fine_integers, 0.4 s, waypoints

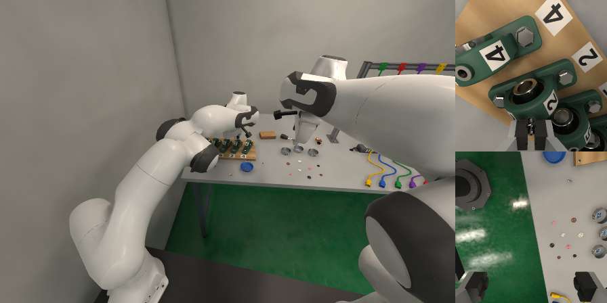R 538 -138 337, 9 12 -99, 99 -7 8, 80. L 810 130 101, 0 1 -100, -78 62 0, 6. Camera -80 16 725, 76 15 -64, 19 -98 0
53841,-13834,33749,-22697,-21220,-2314,8000,80962,13008,10106,-13607,28290,69,595

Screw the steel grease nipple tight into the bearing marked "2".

53848,-13829,33749,-22697,-21219,-2313,8000,80970,12989,10104,-5234,31026,83,548
